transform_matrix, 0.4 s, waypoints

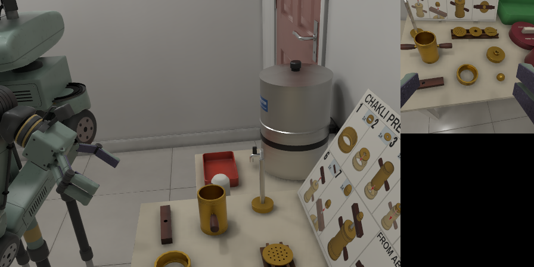R 422 -360 345, 79 -16 -59, -10 -99 12, 120. Base. Camera 642 -992 744, -5 89 -45, 100 2 -8
matrix: 0.601 -0.104 0.792 0.422 0.034 -0.987 -0.155 -0.360 0.798 0.120 -0.590 0.345; gripper: 0.120
base: 0.000 0.000 0.000

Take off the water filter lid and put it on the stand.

matrix: 0.601 -0.104 0.792 0.422 0.034 -0.987 -0.155 -0.360 0.798 0.120 -0.590 0.354
